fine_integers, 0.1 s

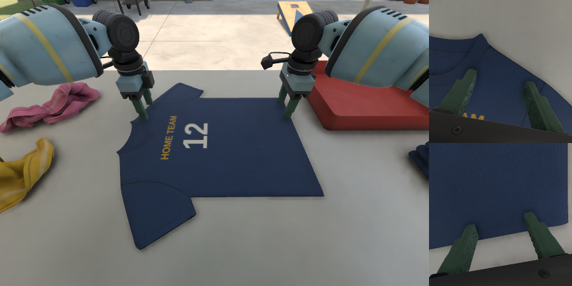R 665 -217 28, 0 0 -100, 100 1 0, 61. L 660 211 29, 0 0 -100, 100 1 0, 60. Base. Head 0 50. Camera 238 0 365, 64 0 -77, 0 -100 0
66476,-21686,2777,-22027,-22351,-43,6094,66032,21130,2916,22090,22251,4,6022,0,0,0,5,8732

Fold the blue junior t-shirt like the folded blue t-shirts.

66718,-21716,2133,-22031,-22353,-51,6094,66029,21124,2314,22088,22251,14,6022,-6,-8,0,0,8732
